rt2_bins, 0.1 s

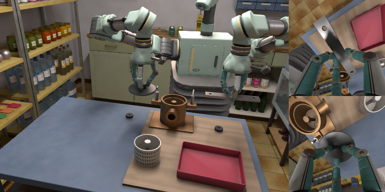R 432 -305 1081, 0 1 -100, 38 -93 -1, 25, tips 0 -21 145, 18 11 146, -18 10 146. L 502 18 1087, 0 1 -100, 99 -13 0, 14, tips 0 31 146, 5 -5 144, -4 -5 145. Base. Camera 1276 -262 1446, -90 -4 -44, -5 100 3

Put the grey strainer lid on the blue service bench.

0 130 121 111 128 128 128 236 128 128 128 128 128 128 128 128 128 128 128 128 128 128 128 209 128 128 128 128 128 128 128 128 128 128 128 128
